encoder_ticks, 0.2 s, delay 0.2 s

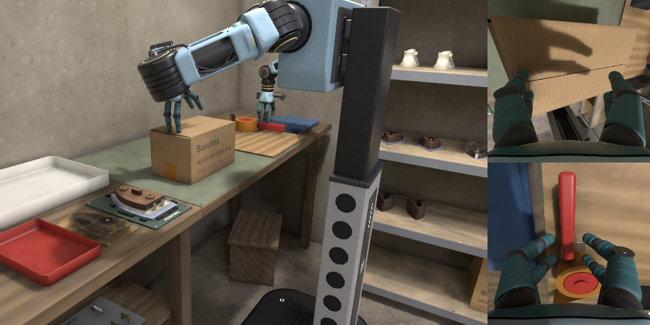R joints 69 66 -97 57 98 -63 -107, 460 -554 75, 0 0 -100, -9 100 0, 39, tips 19 -27 131, 19 28 131, -19 29 131, -19 -28 131. L joints 54 47 -62 109 82 -77 144, 444 96 201, 0 -42 -91, 0 -91 42, 112, tips 19 65 131, 19 -66 131, -19 -66 131, -19 66 131. Torso joints 798. Base. Camera -309 1059 472, 45 -83 -33, -87 -49 3
2829,2801,939,2692,3167,1335,836,39,19,-27,131,19,28,131,-19,29,131,-19,-28,131,2662,2584,1339,3286,2978,1172,3683,112,19,65,131,19,-66,131,-19,-66,131,-19,66,131,798,0,0,2048

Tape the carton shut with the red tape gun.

2772,2749,948,2615,3193,1377,803,3,19,-12,129,19,10,129,-19,10,129,-19,-10,129,2654,2584,1341,3282,2983,1184,3677,112,19,66,131,19,-63,133,-19,-63,132,-19,65,132,798,0,0,2048
